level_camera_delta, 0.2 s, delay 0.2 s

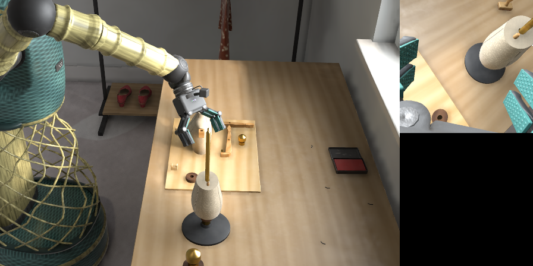R 28 985 1345, 42 74 -52, -77 -1 -63, 112. Base. Camera 1220, 1 58 81, 100 -1 0

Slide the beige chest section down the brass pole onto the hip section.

R499501559512435517500 B500500500
